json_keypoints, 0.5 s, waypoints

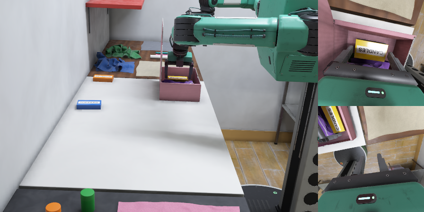R 324 -433 192, 0 0 -100, -1 -100 0, 36. L 454 -297 55, 1 -28 -96, -100 -1 0, 103. Base. Camera 551 1363 570, -1 -93 -38, -100 -1 4
{"right": {"points": [323.8, -433.2, 311.6, 324.2, -404.8, 191.7, 323.9, -461.2, 191.6]}, "left": {"points": [453.0, -263.4, 170.3, 392.3, -297.5, 54.8, 514.9, -296.0, 55.1]}, "base": [0.0, 0.0, 0.000]}

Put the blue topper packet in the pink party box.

{"right": {"points": [323.7, -432.9, 311.7, 324.2, -404.7, 191.8, 323.8, -461.0, 191.7]}, "left": {"points": [442.1, -210.2, 240.2, 381.0, -243.6, 124.9, 503.6, -243.2, 125.0]}, "base": [0.0, -0.1, 0.000]}
